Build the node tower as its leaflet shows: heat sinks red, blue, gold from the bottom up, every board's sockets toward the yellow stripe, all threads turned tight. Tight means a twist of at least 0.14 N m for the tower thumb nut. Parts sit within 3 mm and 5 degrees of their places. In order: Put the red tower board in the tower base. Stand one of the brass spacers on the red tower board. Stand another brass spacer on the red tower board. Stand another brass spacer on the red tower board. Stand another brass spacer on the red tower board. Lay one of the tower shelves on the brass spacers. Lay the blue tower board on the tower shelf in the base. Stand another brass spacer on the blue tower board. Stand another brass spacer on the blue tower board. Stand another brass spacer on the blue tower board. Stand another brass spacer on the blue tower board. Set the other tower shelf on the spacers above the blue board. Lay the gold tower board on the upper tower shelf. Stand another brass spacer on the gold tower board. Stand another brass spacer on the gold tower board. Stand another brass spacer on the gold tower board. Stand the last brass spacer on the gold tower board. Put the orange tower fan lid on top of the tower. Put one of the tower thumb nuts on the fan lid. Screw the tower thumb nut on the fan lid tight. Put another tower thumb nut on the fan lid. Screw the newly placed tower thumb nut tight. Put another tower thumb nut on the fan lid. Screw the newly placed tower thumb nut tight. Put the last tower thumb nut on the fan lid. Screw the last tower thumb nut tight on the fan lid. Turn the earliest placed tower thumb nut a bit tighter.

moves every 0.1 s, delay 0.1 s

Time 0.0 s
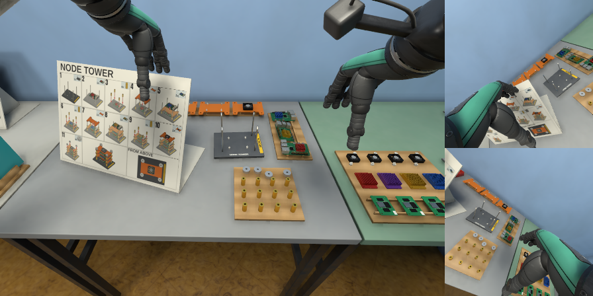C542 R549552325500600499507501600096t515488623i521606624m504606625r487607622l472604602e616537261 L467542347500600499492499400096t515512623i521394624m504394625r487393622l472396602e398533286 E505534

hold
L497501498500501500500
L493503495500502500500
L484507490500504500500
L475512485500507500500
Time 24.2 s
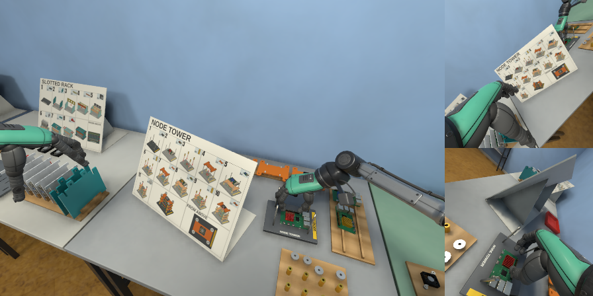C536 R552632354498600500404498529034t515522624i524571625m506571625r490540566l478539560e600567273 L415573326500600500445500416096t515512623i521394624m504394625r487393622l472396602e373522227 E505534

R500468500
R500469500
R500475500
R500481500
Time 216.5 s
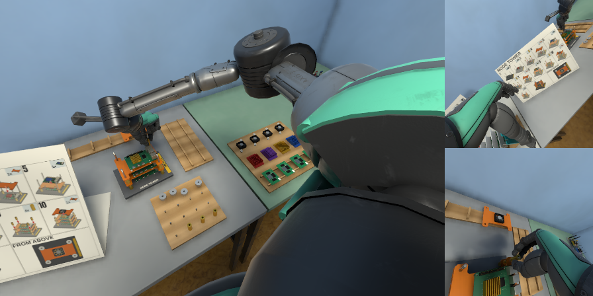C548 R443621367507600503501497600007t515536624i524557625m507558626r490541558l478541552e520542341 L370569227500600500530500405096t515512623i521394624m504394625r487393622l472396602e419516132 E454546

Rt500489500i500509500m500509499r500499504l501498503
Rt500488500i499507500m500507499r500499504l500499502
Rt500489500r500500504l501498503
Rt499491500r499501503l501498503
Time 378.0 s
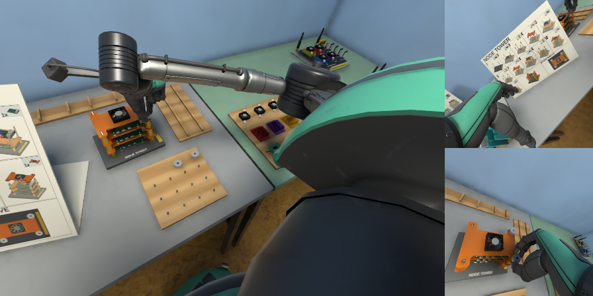C551 R461590345500600502489498599014t514532623i524561625m507562624r490543556l478542550e546557336 L376566221500600500530500405096t515512623i521394624m504394625r487393622l472396602e428510128 E454546

R501498500500462500500t500499500i500501500m500501500
R501497500500452500500t500499500i500502500m500502500
R501496500500448500500t500498500i500503500m500503500
R501497501499447500500t500498500i500503500m500503500
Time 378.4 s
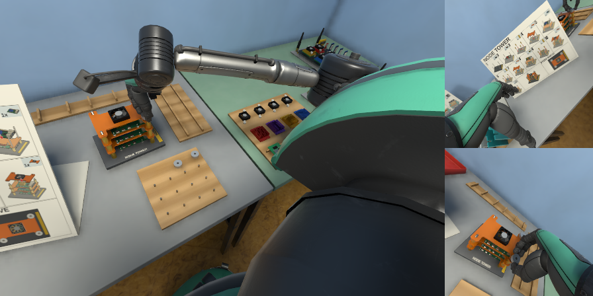C551 R461589345500600501436499577018t515530624i524563625m507563625r490543556l478542550e560551335 L376566221500600500530500404096t515512623i521394624m504394625r487393622l472396602e428510128 E454546

R501498501499448500500i500503500m500503500r500499501l500500501
R501498501499451501500t500498500i500503500m500503500r500498504l500498504
R501498502499452501500t500498500l501497504
R500499502499452500500r500499506l500499503
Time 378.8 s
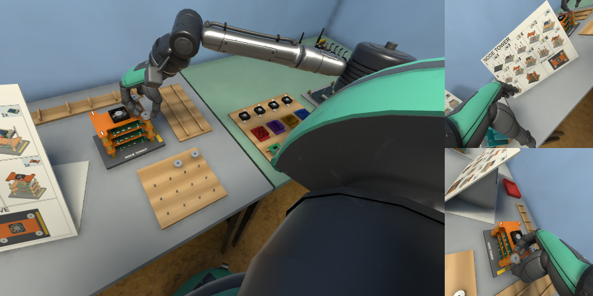C551 R462588345499600500401499514024t515528624i524567625m507567625r490541558l478541553e570545333 L376566221500600500530500404096t515512623i521394624m504394625r487393622l472396602e428510128 E454546

R499500501499451500500t500498501r500499505l500500502
R499501500499449501500r500499504l500500502e467512509
R500502500499447501500r500500502
R500502500500445500500r500500502l501500502
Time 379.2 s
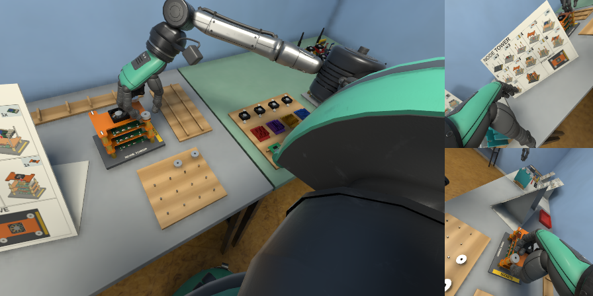C551 R461588346499600498417498444027t514526625i524567625m507568625r490540564l478540556e561549336 L376566221500600500530500404096t515512623i521394624m504394625r487393622l472396602e428510128 E454546

R499502500500445500500
R499502500500450499500l500500502
R499502499500457499500l500500502
R500501499500472499500
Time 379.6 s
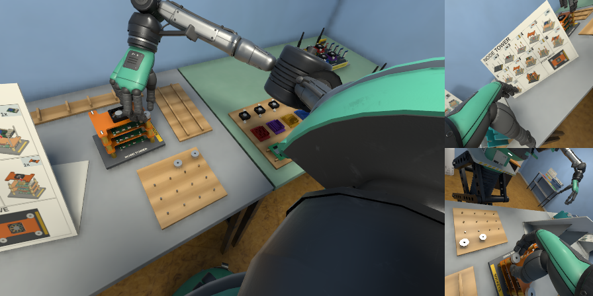C551 R461589346499600497478497402027t514526625i524567625m507568625r490540566l478540558e540552338 L376566221500600500530500404096t515512623i521394624m504394625r487393622l472396602e428510128 E454546

R501501500501488499500
hold
hold
hold
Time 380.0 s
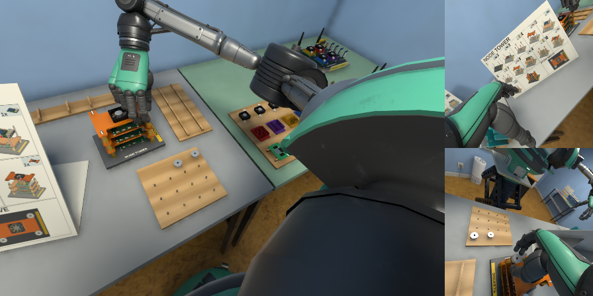C551 R461589346500600497496497400027t514526625i524567625m507568625r490540566l478540559e532551338 L376566221500600500530500404096t515512623i521394624m504394625r487393622l472396602e428510128 E454546

hold
R499500500t501506500i500497501m500496501
R499500500500501500500
Ri500496500m500495500
R501499500500503500500t500503499m500498499
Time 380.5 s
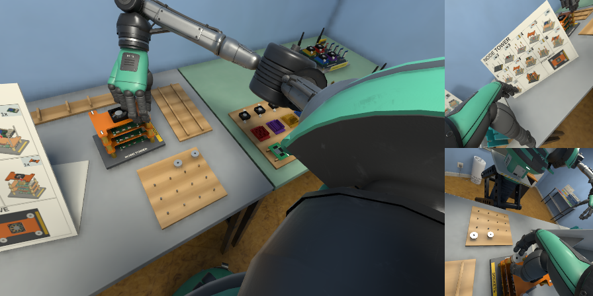C551 R461589346500600498495498400021t515530625i524566626m507565626r490540566l478540559e532551338 L376566221500600500530500404096t515512623i521394624m504394625r487393622l472396602e428510128 E454546

R501499500500516500500t500507498i499496499m500497499r500500499l501500499e517499501
R501500500500532500500t501510497i499496499m499496498r500500497l501500497
R501500500500544500500
R501500499501551500500t502510497i500496499m500495498r500500497
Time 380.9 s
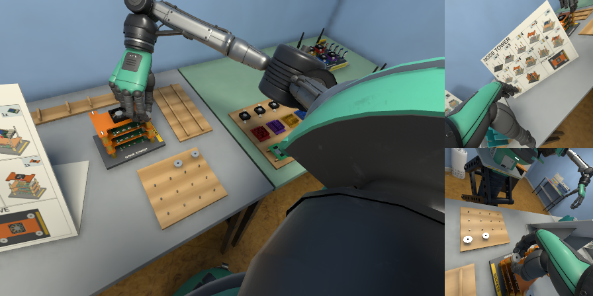C551 R461589346500600498472498404016t515532624i523563625m506563625r490540564l479540558e539552338 L376566221501600500530500404096t515512623i521394624m504394625r487393622l472396602e428510128 E454546

R501500499501554501500r500500497l500500498e556491494
R501500499500554501500i499495498l500500498
R501500499500553501500r500500497l500500498
R500500499501551501500i499496499r500500497l500501498
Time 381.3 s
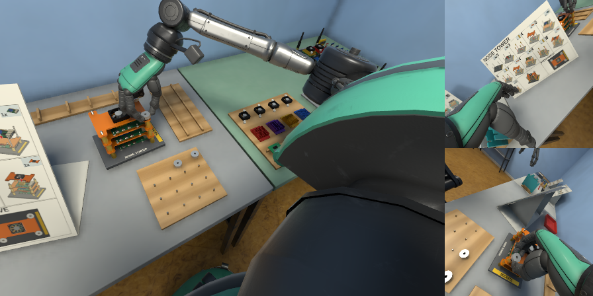C551 R461589346499600499413499450015t515533624i524562625m507563625r490540561l479540555e560549336 L376566221501600500530500404096t515512623i521394624m504394625r487393622l472396602e428510128 E454546

R500500499501549501500
R499500499500548501500m499495498r500501498l500501498
R499500499500548501500
R499500500500550500500
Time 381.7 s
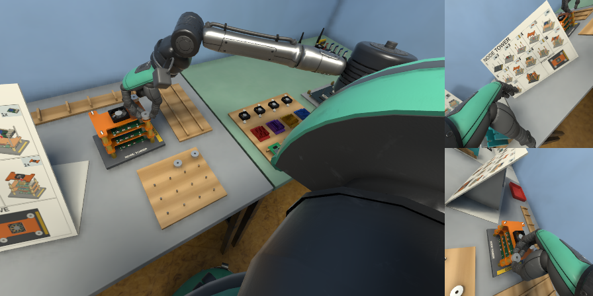C551 R462590345499600500401499512015t515533624i524562625m507563625r490540558l479541553e570545334 L376566221500600500530500404096t515512623i521394624m504394625r487393622l472396602e428510128 E454546

R499500500500552500500r499501499l500501499
R499500500500554500500
R498499500500553500500
R498499500501548500500r500502499
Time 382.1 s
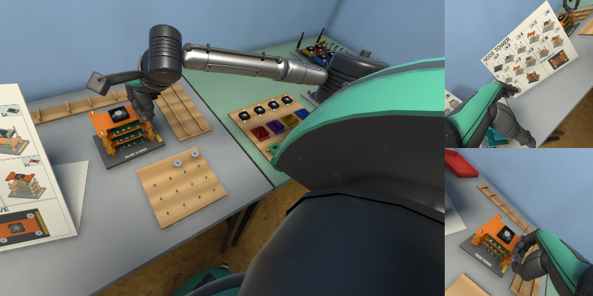C551 R461590345499600500442499582014t514533624i524562625m506562624r490541557l478542551e561551335 L376566221500600500530500404096t515512623i521394624m504394625r487393622l472396602e428510128 E454546

R499500500501536499500
R499499500500518499500
R500499500
hold
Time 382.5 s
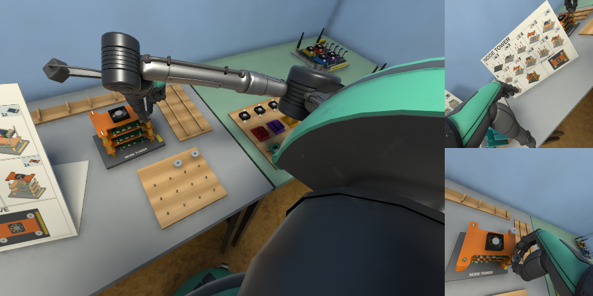C551 R461590345499600502490498599014t514533624i524561625m506562625r490543556l478542551e547558336 L376566221500600500530500404096t515512623i521394624m504394625r487393622l472396602e428510128 E454546

hold
R500499501500484499500t502505499i500498500m500498500
R500498501500466499500t500501500i500499500m500499500
R501496501500454500500t499500500i500501500m500501500
